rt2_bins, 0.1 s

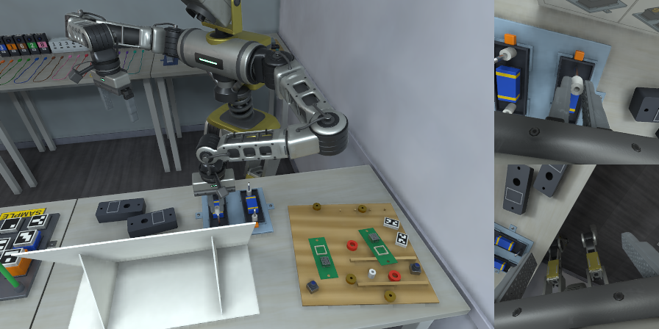R 391 -99 310, 0 0 -100, 0 -100 0, 110. L 370 229 91, 0 0 -100, 71 -70 0, 15. Base. Camera 819 700 772, -61 -48 -63, -60 80 -2

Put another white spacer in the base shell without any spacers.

0 128 128 128 128 128 128 0 128 128 126 128 128 128 240 128 128 128
